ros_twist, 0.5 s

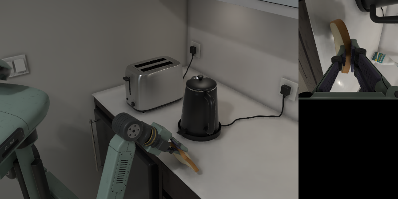R 343 -542 1011, 53 -55 -65, 45 -47 76, 7. Camera -536 -665 1685, 85 21 -48, 22 -97 -3

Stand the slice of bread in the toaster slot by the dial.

twist: {linear: {x: 0.033, y: -0.009, z: 0.054}, angular: {x: 0.00, y: 0.00, z: 0.00}}
gripper: {position: 0.008}
